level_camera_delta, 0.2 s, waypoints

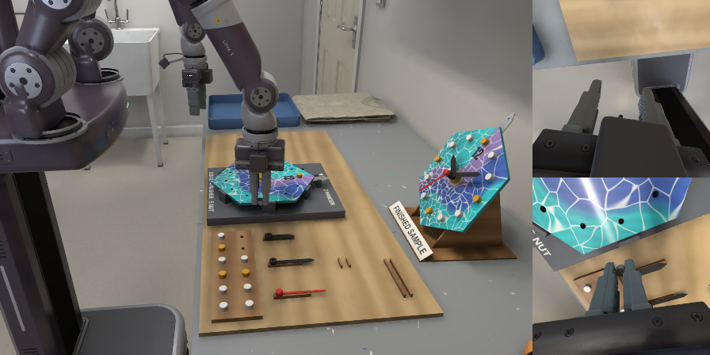R -11 445 777, 0 100 0, 100 0 -8, 12. L -200 400 1229, 0 100 0, -18 0 -98, 51. Base. Camera 530, 0 46 89, 100 0 0

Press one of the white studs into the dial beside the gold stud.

R539493547501500500488 L500500500 B500500500
